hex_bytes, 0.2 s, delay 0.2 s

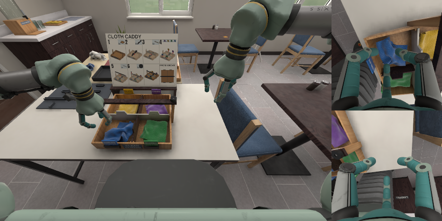R 204 293 355, -4 100 3, 75 5 -66, 57, tips 0 -37 147, 31 18 147, -31 18 147. L -289 401 295, -9 100 0, -28 -2 96, 44, tips 0 31 147, 26 -15 147, -26 -15 147. Base. Head 0 48. Camera 536, 0 75 67, 100 0 0

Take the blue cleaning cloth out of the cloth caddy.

7FC97382F7E880A9549718008008008008008008008008007E280F8887FD804788B538007F38037F380C7F481B80D7F2800800800800800
